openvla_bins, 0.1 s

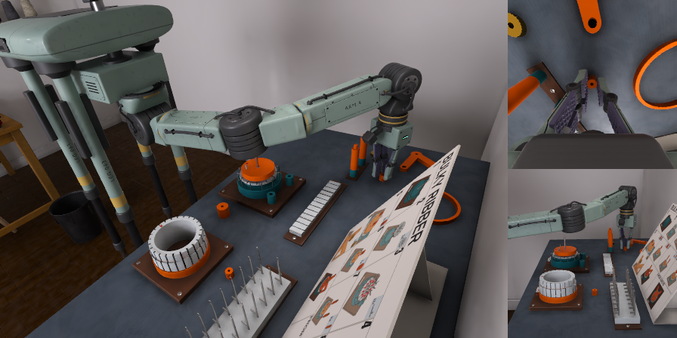R 349 6 796, 11 82 55, 46 45 -76, 14. Base. Camera 516, -11 -82 -55

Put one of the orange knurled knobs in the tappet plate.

127 121 123 127 124 125 15 128 128 128
